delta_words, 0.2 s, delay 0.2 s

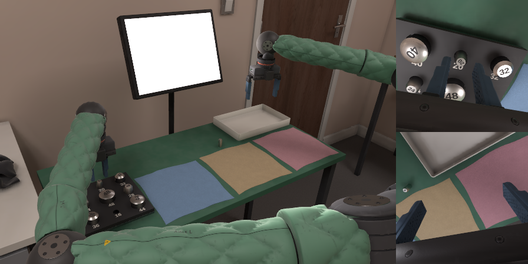R 275 525 1292, 0 100 0, 95 0 31, 110. L -294 661 905, 0 100 0, 83 0 55, 32. Base. Camera 727, 2 48 88, 100 -4 0

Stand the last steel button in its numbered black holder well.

R right 0 L right 49 up 25 away 38 open 3 B500500500
